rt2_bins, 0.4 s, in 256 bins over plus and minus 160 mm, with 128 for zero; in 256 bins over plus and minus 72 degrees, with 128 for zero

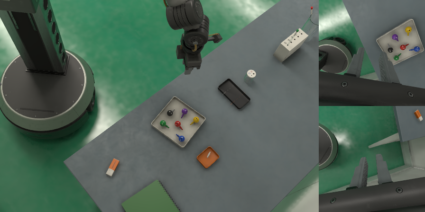R 438 127 237, 0 50 -87, 68 63 37, 18. L 290 724 195, 0 0 -100, 98 20 0, 30. Camera 928 605 1246, -42 3 -91, -7 100 7

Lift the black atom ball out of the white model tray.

0 120 177 104 153 153 97 214 152 119 99 128 129 56 186
